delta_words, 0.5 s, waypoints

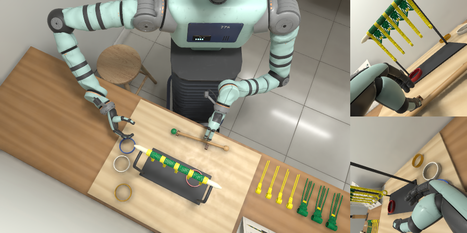R -177 961 252, 95 -10 -30, -20 57 -80, 40, tips 13 13 105, 18 66 105, 4 66 105. L 133 1021 245, -22 90 -38, 26 43 86, 22, tips 12 -22 105, 18 -56 105, 3 -56 105. Base. Camera 1895, 0 95 30, 100 0 0

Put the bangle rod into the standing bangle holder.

R right 0 open 1t500499500i500500500m500500500 L left 4 down 1 away 7 tipnear 3 ccw 1 tipright 2 close 1t500499500i500500500m500500500 B500500500
